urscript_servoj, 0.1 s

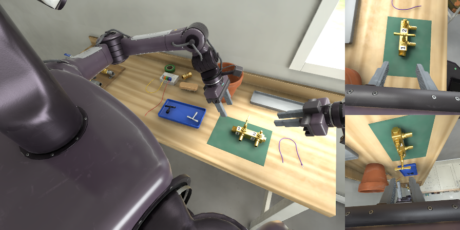R joints 86 52 -89 74 -71 47 22, 544 -193 163, -10 76 -64, -99 -13 1, 26. L joints 76 29 -74 95 -73 -5 -106, 512 -19 128, 11 -45 -89, -97 -24 0, 56. Torso joints 716. Base. Camera 68 -206 659, 42 47 -77, 67 -74 -9
servoj([1.5095, 0.9071, -1.5588, 1.2927, -1.2409, 0.8132, 0.3768]) # right
rq_move(194) # right
servoj([1.3217, 0.5059, -1.2884, 1.6499, -1.2706, -0.0917, -1.8453]) # left
rq_move(126) # left
set_torso([0.716])
set_base([0.000, 0.000, 0.0000])

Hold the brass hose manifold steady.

halt
